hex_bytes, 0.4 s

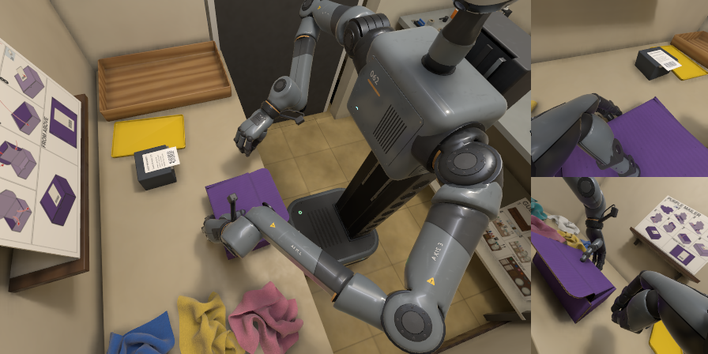R -31 727 502, -26 94 -21, -71 -33 -62, 0, tips 17 41 123, 24 52 125, 6 51 124, -13 52 121. L -91 775 291, 23 76 61, 91 -38 13, 85, tips 17 4 124, 28 -97 126, 6 -100 124, -17 -99 121. Base. Camera 857, 3 87 49, 100 -4 0

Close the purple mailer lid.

88D83F80580B808822FFF8008008008008008008008008008008008008037F28388F77F07F90ED7F788A7E67FB7BD7EF8007ED8008037F0800800800800
